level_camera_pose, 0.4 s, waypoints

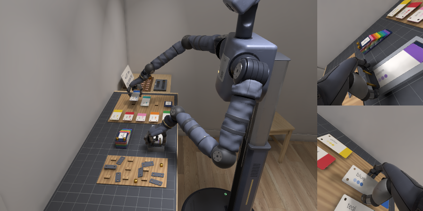R -164 717 1510, 0 100 0, -100 0 8, 55, tips 15 12 125, 24 82 126, 6 82 125, -10 41 60, -21 40 55. L -9 752 995, 0 100 0, 100 0 -9, 59, tips 15 -10 125, 24 -84 126, 6 -84 125, -10 -41 60, -22 -40 54. Base. Camera 802, 0 47 88, 100 0 0
R459679627500600500400500508055t500500500i500500500m500500500r500500500l500500500 L498688499500600500600500491059t500500500i500500500m500500500r500500500l500500500 B500500500

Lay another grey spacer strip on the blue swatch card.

R466675606500600500400500508040t500505500i500499500m500497500 L490681494500600500600500491067t500504500i500496500m500495500r500501504l501501504
